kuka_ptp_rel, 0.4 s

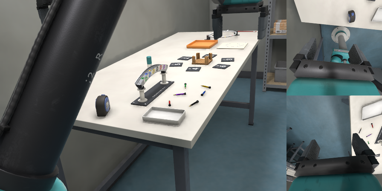R joints -8 27 83 -21 74 15, 641 -302 291, 0 0 -100, 0 100 0, 94. L joints -12 18 90 -20 77 17, 576 296 348, 0 0 -100, 0 -100 0, 94. Camera -44 -488 415, 75 55 -37, 55 -83 -10

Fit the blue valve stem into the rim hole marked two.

R: PTP_REL {A1 -0.02, A2 0.56, A3 0.66, A4 -0.30, A5 -2.62, A6 -5.97}
R: GRIP(84.3)
